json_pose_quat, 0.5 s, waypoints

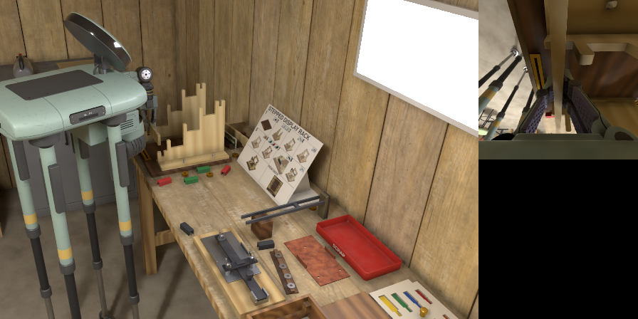R 494 225 115, -9 -24 -97, 94 -34 0, 11. Base. Camera -643 -1435 1051, 63 61 -48, 70 -71 4
{"arm": {"position": [0.494, 0.225, 0.115], "rotation": [0.074, 0.813, 0.568, -0.107], "gripper": 0.011}, "base": [0.000, 0.000, 0.000]}

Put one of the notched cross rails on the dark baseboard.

{"arm": {"position": [0.472, 0.165, 0.107], "rotation": [0.075, 0.815, 0.564, -0.110], "gripper": 0.000}}
